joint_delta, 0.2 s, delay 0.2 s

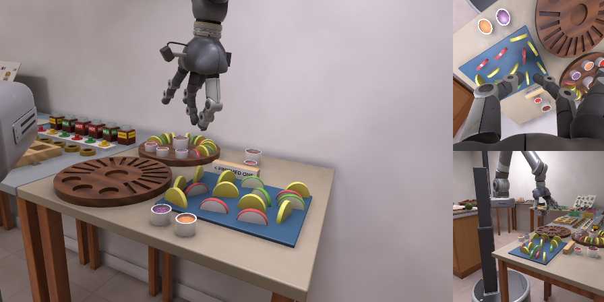R joints 63 19 1 119 -4 47 -93, 304 -396 207, 10 3 -99, 97 21 11, 16, tips 0 -20 176, 30 124 157, 0 19 178, -30 124 157. Torso joints 870. Base. Camera -326 -196 333, 88 -38 -29, -38 -92 7

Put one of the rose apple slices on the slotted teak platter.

R509621510510560345519500t500500500i500500500m500500500r500500500 B500500500
